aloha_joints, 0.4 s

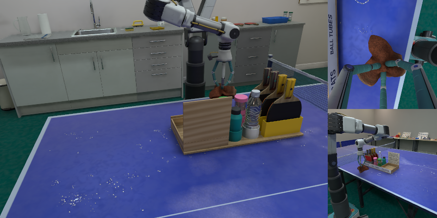R joints 82 20 -109 104 -104 71 110, 369 29 101, 0 0 -100, -93 38 0, 13, tips 0 -9 198, 14 6 198, -11 10 199. Torso joints 451. Base. Camera 1500 -492 576, -88 16 -44, 19 98 -4
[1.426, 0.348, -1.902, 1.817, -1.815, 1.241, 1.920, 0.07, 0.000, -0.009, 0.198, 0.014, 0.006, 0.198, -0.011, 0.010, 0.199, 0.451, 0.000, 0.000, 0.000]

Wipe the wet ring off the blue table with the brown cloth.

[1.448, 0.592, -1.910, 1.816, -1.788, 1.211, 2.028, 0.00, 0.000, 0.010, 0.191, -0.009, -0.005, 0.189, 0.010, -0.006, 0.189, 0.452, 0.000, 0.000, 0.000]
